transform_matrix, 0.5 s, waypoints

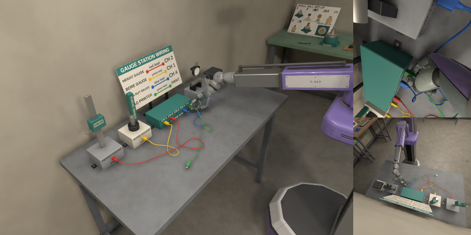R 819 255 904, 36 92 -15, 9 -20 -98, 5, tips 21 52 118, 21 77 124, 2 67 124, -8 25 75, -19 28 73. Base. Camera 29 1230 1720, 56 -59 -58, -76 -65 -6
matrix: 0.928 0.092 0.361 0.819 -0.338 -0.199 0.920 0.255 0.157 -0.976 -0.154 0.904; gripper: 0.005; thumb: 0.021 0.052 0.118; index: 0.021 0.077 0.124; middle: 0.002 0.067 0.124; ring: -0.008 0.025 0.075; little: -0.019 0.028 0.073
base: 0.000 0.000 0.000

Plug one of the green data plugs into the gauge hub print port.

matrix: 0.925 0.104 0.365 0.814 -0.340 -0.200 0.919 0.255 0.168 -0.974 -0.150 0.903; gripper: 0.000; thumb: 0.026 0.075 0.101; index: 0.021 0.063 0.122; middle: 0.003 0.063 0.122; ring: -0.008 0.026 0.077; little: -0.016 0.029 0.072
